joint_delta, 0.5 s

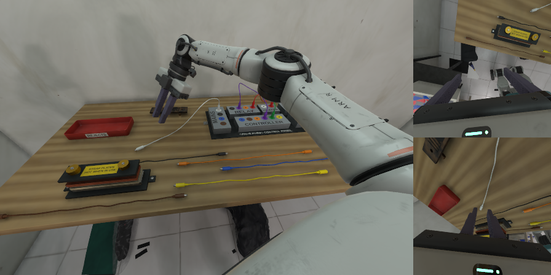R joints 99 20 -99 42 -52 78 87, 648 -106 123, 6 52 -85, -92 -29 -24, 30. L joints -19 136 36 92 134 -96 27, 411 326 287, 0 0 -100, 0 -100 0, 128. Torso joints 322. Base. Head -29 42. Camera 144 -40 439, 66 -36 -66, -48 -88 0

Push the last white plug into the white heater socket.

R435447533450568459640500 B500500500
